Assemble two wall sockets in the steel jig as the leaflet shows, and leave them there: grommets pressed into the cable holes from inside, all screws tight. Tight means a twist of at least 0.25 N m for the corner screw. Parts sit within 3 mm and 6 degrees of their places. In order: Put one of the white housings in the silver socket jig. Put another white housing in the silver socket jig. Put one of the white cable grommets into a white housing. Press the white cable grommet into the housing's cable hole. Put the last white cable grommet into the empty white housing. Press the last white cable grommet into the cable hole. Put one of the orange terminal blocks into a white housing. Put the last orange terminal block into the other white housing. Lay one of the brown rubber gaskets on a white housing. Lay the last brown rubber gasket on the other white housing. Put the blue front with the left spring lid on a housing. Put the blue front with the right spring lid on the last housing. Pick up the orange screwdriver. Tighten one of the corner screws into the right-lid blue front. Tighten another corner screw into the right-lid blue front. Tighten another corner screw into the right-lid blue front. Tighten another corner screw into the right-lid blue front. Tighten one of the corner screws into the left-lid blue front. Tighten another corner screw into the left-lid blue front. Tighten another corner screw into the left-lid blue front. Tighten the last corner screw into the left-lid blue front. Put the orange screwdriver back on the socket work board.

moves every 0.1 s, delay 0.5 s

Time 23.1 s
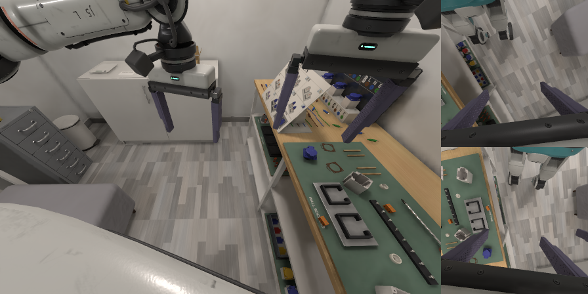C547 R550553310500600500405500531128e603499256 L483570326500600500405500531128e412514313

L501500500 B505500501
B515500500
B527500500
B538500500
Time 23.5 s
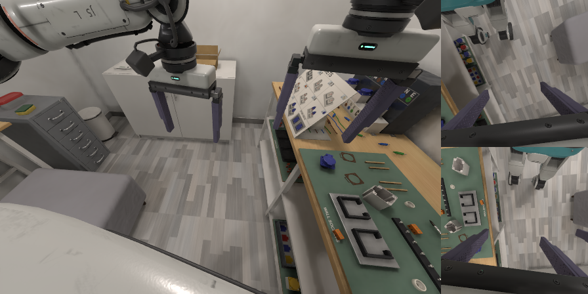C547 R550553310500600500405500531128e603499257 L483570326500600500405500531128e411514312

B547500500
B555500500
B560500500
R500501501 B563500500
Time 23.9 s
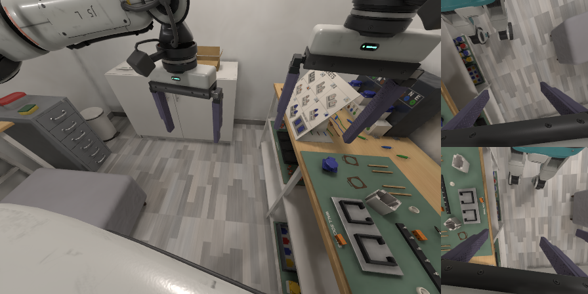C547 R550553310500600501405500531128e602499257 L483569326500600500405500531128e410514311

B564500500
B563500500
B560500500
B554500500
